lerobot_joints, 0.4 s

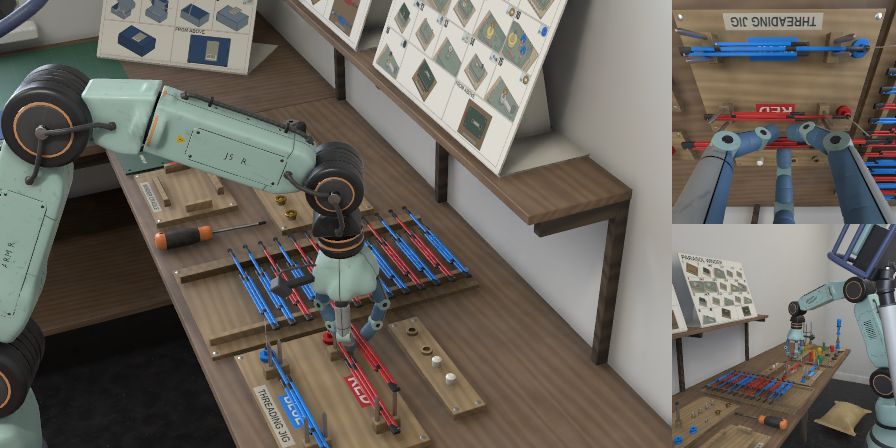R joints 20 3 97 6 64 -82, 454 -138 94, 6 0 -100, 49 87 3, 16, tips 0 -14 145, 12 4 145, -18 10 147. Torso joints 25. Base. Camera 73 -1149 952, 29 80 -53, 93 -36 -4
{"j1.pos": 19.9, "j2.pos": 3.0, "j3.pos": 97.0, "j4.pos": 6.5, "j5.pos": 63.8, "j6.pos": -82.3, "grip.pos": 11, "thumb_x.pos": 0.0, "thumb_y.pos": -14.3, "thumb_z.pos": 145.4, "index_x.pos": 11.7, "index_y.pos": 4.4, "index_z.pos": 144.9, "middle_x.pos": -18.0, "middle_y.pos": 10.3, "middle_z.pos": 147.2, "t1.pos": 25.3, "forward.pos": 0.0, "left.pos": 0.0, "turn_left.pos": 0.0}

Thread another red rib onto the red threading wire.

{"j1.pos": 20.4, "j2.pos": 3.8, "j3.pos": 96.6, "j4.pos": 6.0, "j5.pos": 62.8, "j6.pos": -82.8, "grip.pos": 1, "thumb_x.pos": 0.0, "thumb_y.pos": -10.8, "thumb_z.pos": 143.7, "index_x.pos": 6.7, "index_y.pos": 5.1, "index_z.pos": 143.4, "middle_x.pos": -8.5, "middle_y.pos": 5.1, "middle_z.pos": 142.8, "t1.pos": 25.3, "forward.pos": -0.1, "left.pos": 0.0, "turn_left.pos": 0.0}
